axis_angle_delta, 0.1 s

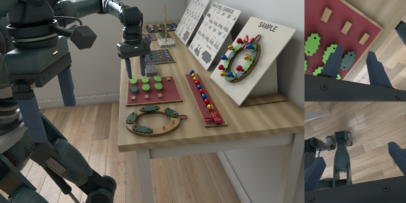R 281 -289 1044, 0 0 -100, 0 -100 0, 110. L 314 278 907, 1 0 -100, -87 -49 -1, 42. Base. Camera 503 -670 1253, -13 89 -43, 99 11 -7

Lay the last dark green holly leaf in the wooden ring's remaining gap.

right position: 0.0 0.0 0.0; rotation: -0.99 -0.12 -0.09 0.1
left position: -1.9 4.3 -0.9; rotation: 0.05 0.07 -1.00 6.8
base: 0.0 0.0 0.0
